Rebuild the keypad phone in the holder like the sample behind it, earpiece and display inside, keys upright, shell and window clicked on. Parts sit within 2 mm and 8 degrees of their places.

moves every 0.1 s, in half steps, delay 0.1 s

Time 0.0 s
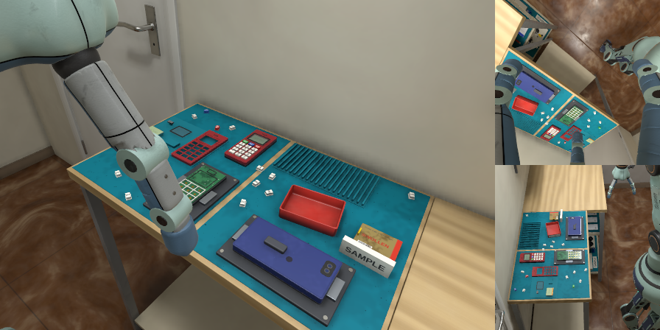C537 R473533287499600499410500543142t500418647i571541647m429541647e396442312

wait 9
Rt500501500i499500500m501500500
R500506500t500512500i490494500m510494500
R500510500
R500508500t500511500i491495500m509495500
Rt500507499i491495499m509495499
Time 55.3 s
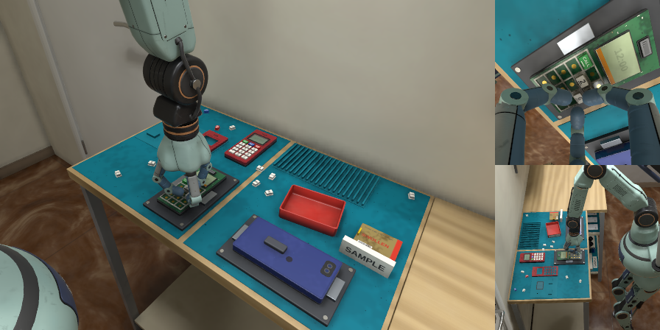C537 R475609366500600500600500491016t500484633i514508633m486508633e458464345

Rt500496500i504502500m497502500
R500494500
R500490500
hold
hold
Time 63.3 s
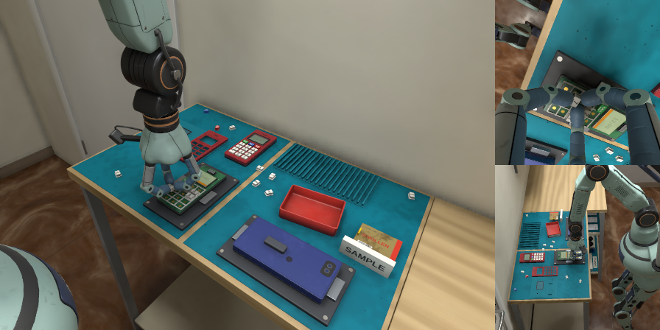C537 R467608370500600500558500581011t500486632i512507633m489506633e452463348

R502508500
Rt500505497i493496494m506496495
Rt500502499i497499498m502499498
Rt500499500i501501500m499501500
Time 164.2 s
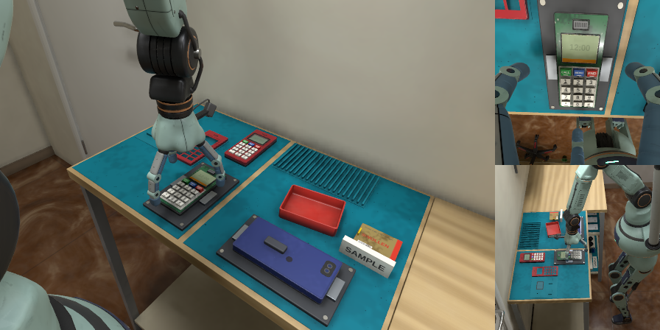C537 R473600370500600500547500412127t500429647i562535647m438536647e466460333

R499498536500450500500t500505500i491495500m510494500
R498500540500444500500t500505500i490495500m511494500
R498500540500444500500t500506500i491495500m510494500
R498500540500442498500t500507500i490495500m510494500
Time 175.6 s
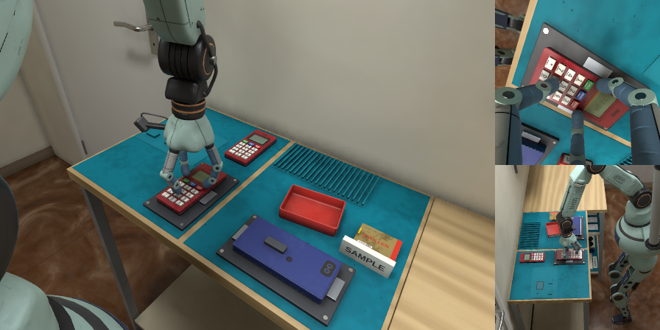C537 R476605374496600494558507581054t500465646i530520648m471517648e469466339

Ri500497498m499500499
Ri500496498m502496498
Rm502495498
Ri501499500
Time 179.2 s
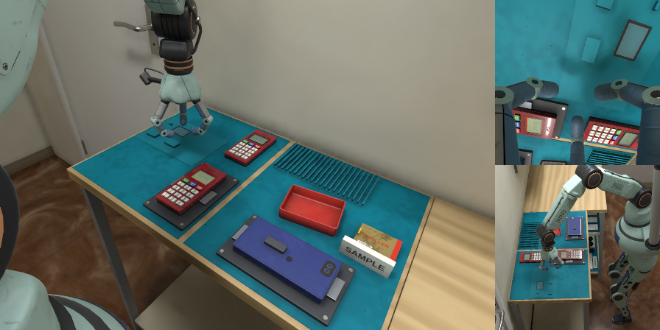C537 R467599413499600498579502562048t500467636i527515632m473516632e461478351

R490500539502508500500t500501498
R490500537502508500500t500501499
R490500539502510498500
R490502539500510500500
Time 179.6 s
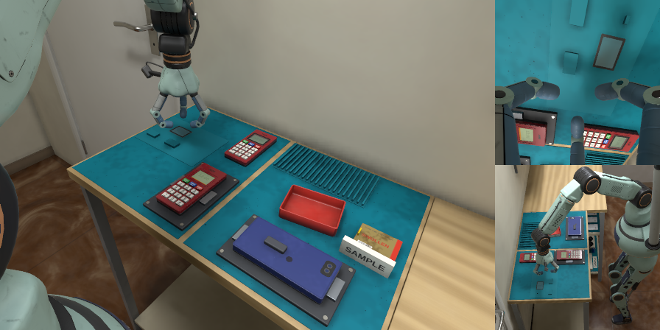C537 R465599421499600499582501557048t500468633i527516632m472516633e460483355

R490502539500508500500
R490504539502508500500
R490514537502508498500
R491528531502506498500
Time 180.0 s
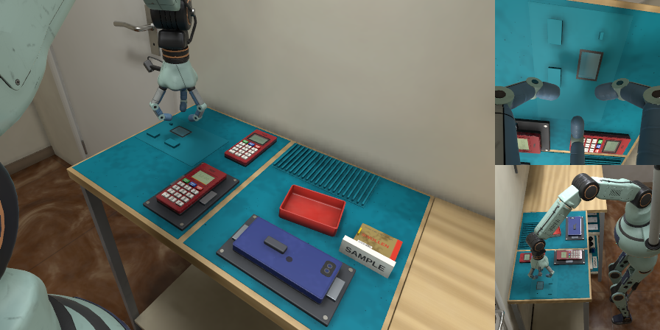C537 R462600430500600499586501551048t500468633i527516632m472516633e458489359

R494538524502504500500
R496540516
R499534508500502500500
R500526502
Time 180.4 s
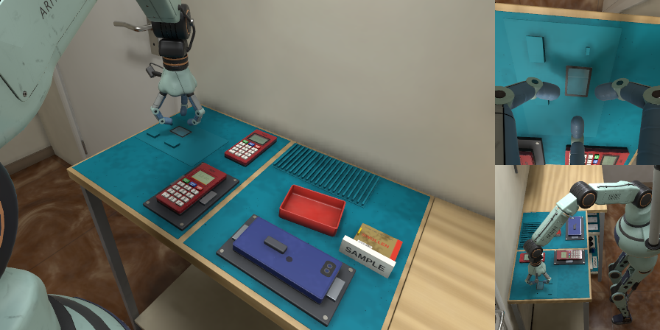C537 R461607436500600500588500548048t500468633i527516632m472516633e457498363

R500514500
hold
R500500498
hold
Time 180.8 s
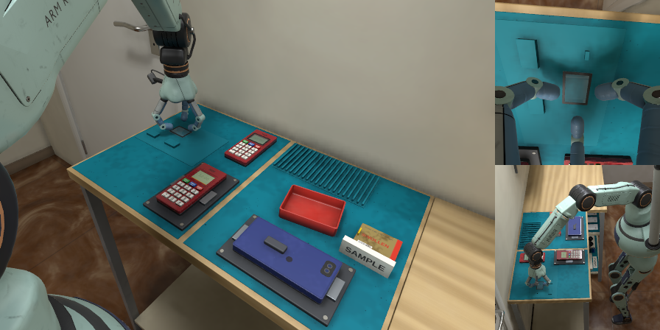C537 R461610436500600500588500547048t500468633i527516632m472516633e457501364

R500502500
R500508500
R500516498
R500520498
R500516500
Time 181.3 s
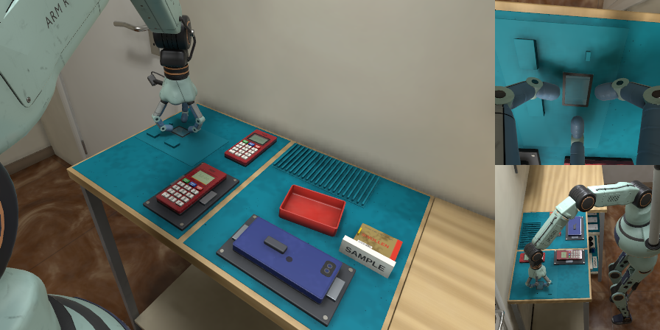C537 R461612436500600500588500547048t500468633i527516632m472516633e457502364

R498512502502498500500
R498508500
R500506498500500500500
hold
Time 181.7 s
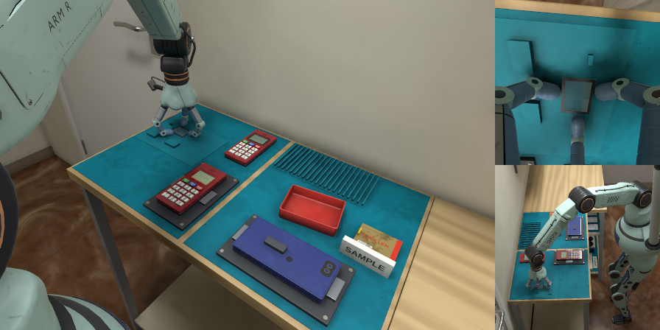C537 R461615436500600500588500548048t500468633i527516632m472516632e457503365

hold
Rt500504500i496498500m504497500
hold
hold
Rt500502500i499500500m500500501
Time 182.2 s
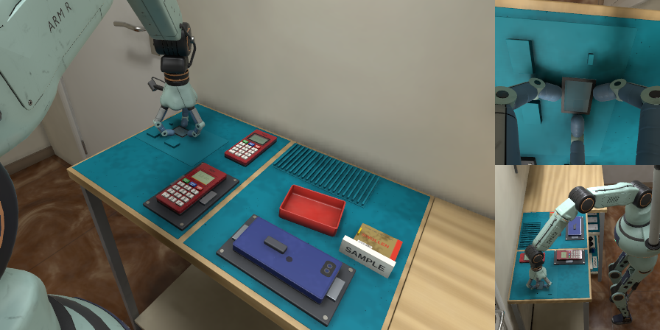C537 R461615436500600500588500548041t500471632i525515632m476514632e457503365

Rt500504499i498498499m501499499
hold
R500500500i497498499m501499499
R500492500
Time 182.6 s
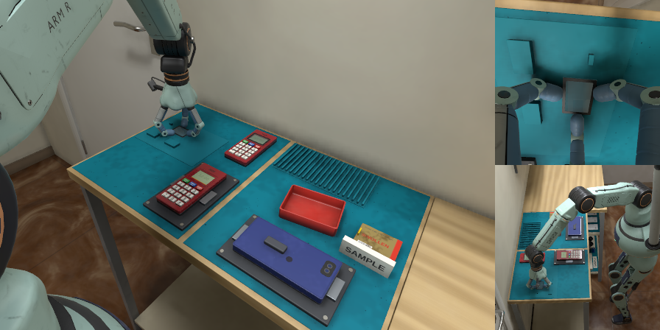C537 R461615436500600500588500548040t500472633i525515632m477513632e457503365

R500482500
R503468494
R508458483
R516456459
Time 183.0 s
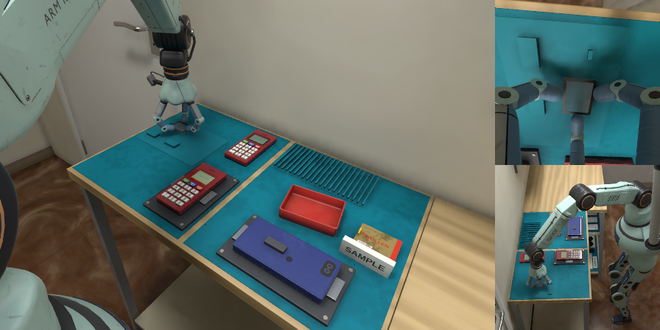C537 R461610435500600500588500548040t500472633i525516633m476513632e457500364

R524460440
R532474423
R534488413498498500500
R537494409
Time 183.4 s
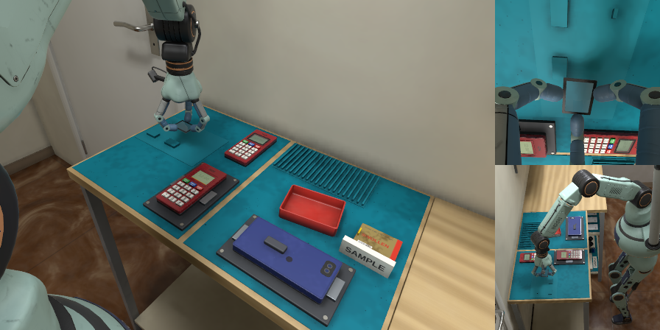C537 R467603420500600501588499548040t500472633i525516633m476513632e460485357

R537498409i498496499m502500500
R535500409
R535500409498498500500
R537498411
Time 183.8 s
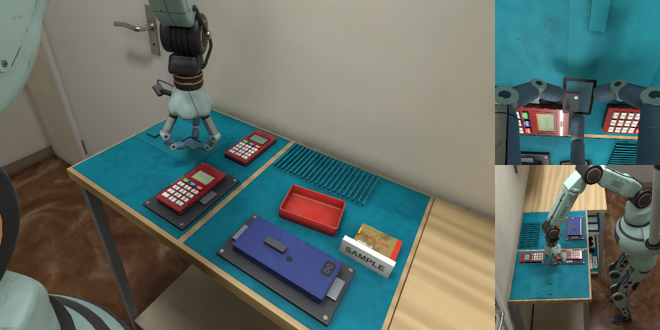C537 R475603400500600500587500549040t500472633i525515633m477514632e465474348

R534500417
R527508430
R521516450
R513520471
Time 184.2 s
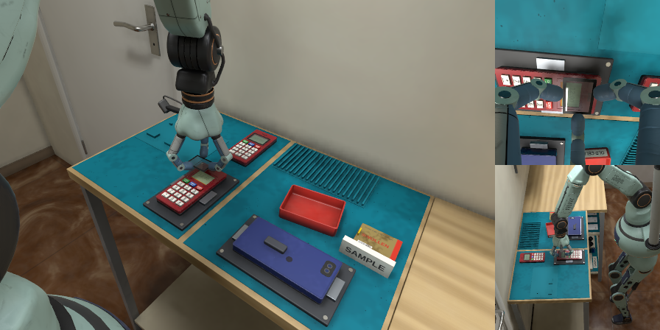C537 R481604383500600500587500549040t500472633i525515633m477514632e470467341

R505520488
hold
hold
hold
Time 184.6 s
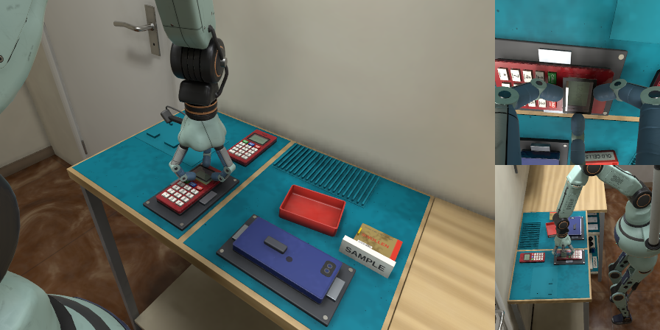C537 R482607381500600500587500549040t500472633i525515633m477514632e472469341

hold
R500504500
R498506498
R498506498500502500500
R500506498
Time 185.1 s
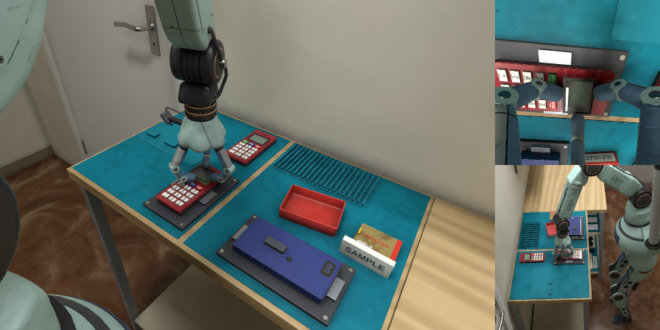C537 R482608381500600500587500549040t500472633i525515633m477514632e472469341

R500504498
R500502498
hold
Rt500502499i498498498
Rt500501500i499499500m500500499
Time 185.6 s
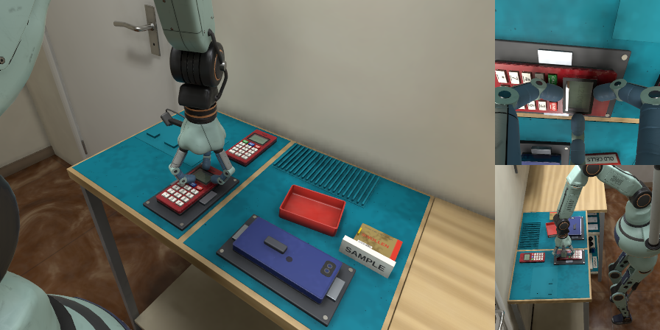C537 R482609380500600500587500549040t500472633i525515633m477514632e472469342

Rt500499500i501501500m499501500
Rt500496500i503502501m497502500
Ri503502501m496502500
hold
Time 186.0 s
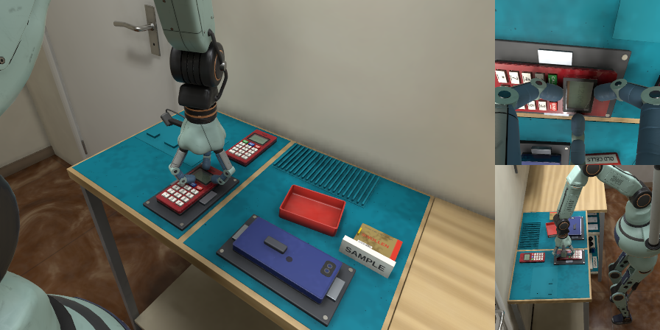C537 R482609380500600500587500549042t500471633i526516633m477514632e472469342

Ri500500499m498501500
Rt500499500m498500501
hold
R500496500
R500492500
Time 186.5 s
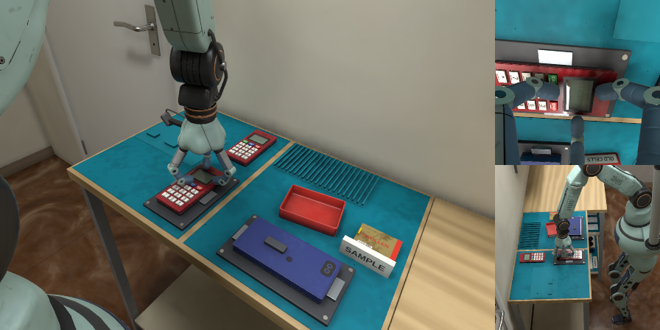C537 R482609380500600500587500549048t500468633i527516633m473516632e472469342

hold
R500498500
hold
hold
R495502506t500502500i497498499m503498499
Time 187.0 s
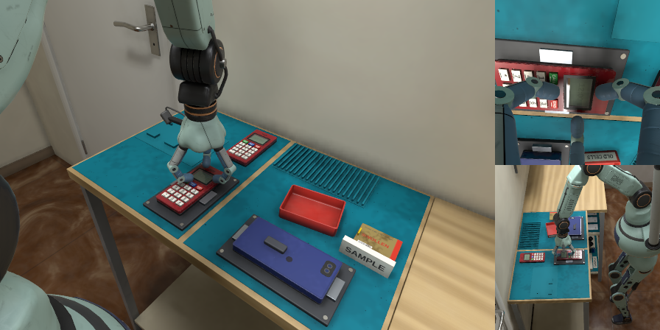C537 R482607380500600500587500549048t500468633i527516633m472516633e472469341

R491502509502502500500t500509497i489493494m512494494
Rt500504500i496497500m504498500
R498500502500500500500i497498501m503498501
Rt500504501i499499503m501499503
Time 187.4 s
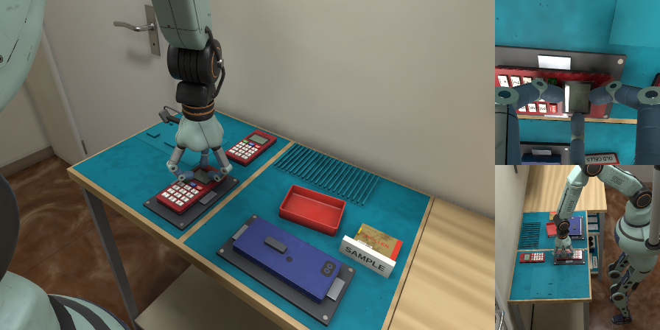C537 R481608381500600500588500548034t500473632i521512630m479512630e471469342

Ri497498501m503498501
Ri496498500m504498500
Rt500504500i496498500m504498500
Rt500503500i496498500m504498500
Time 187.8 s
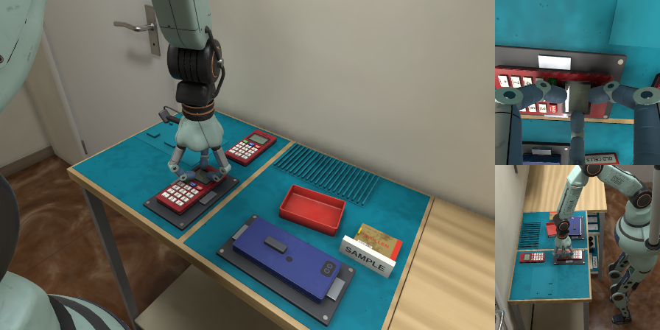C537 R481608382500600500588500548028t500477632i519511632m481511632e471469342

Rt500503500i496498500m504498500
Rt500503500i496498500m504498500
Rt500504500i496498500m504498500
Rt500504500i496497500m504498500
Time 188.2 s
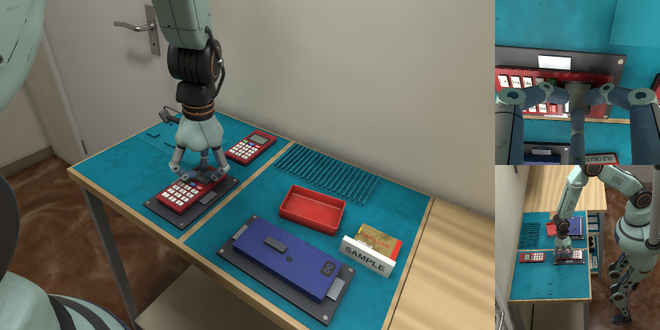C537 R481608381500600500588500548019t500481633i514509632m486508632e471469342

Rt500504500i496497500m504498500
Rt500504500i496497500m504497500
Rt500504500i496498500m504497500
Rt500505500i496498500m504497500
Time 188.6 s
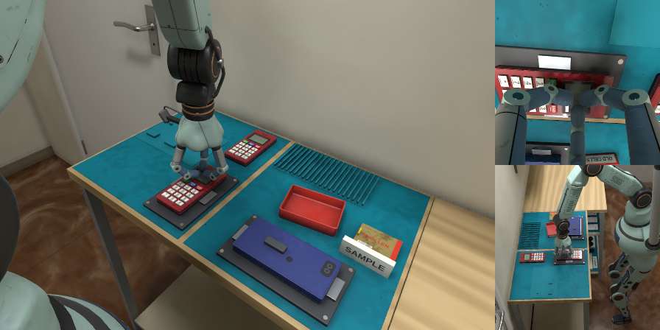C537 R481608381500600500588500548009t500486633i510505633m490506633e471469342

Rt500505500i496498500m504498500
Rt500505500i496498500m504498500
R500502500t500505500i496498500m504498500
R500506500i498499499m502499499
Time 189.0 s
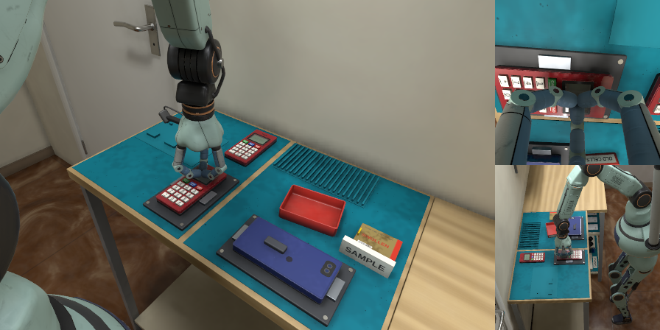C537 R481608381500600500588500548000t500491633i507504633m493504633e471469342

R500508500t500503498i495497497m505498497
R502508500t500503497m505497496
Rt500511491i485491487m515491487
R500510500t500519484i476486475m524486475
R500514498t500523479i472484466m529484466
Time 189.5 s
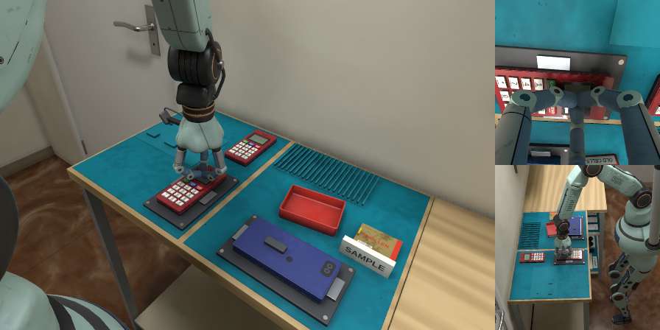C537 R481609382500600500588500548000t500492633i507503633m493503633e471470342

R500514498i473484468m527485468
R500518498t500521481i473485469m527485469
R500520498
R500522498
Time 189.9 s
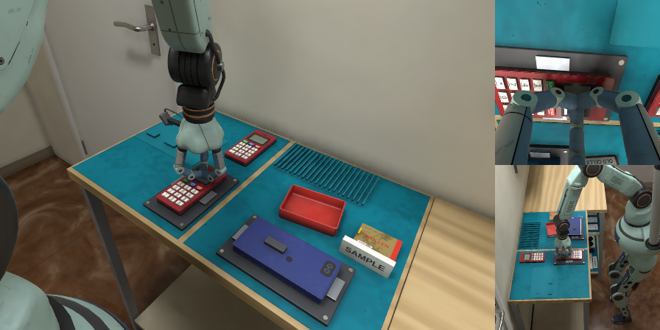C537 R481609382500600501588500548000t500494631i505503632m495502631e471470343

R500522498
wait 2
R500508498
R500496498
R500488498
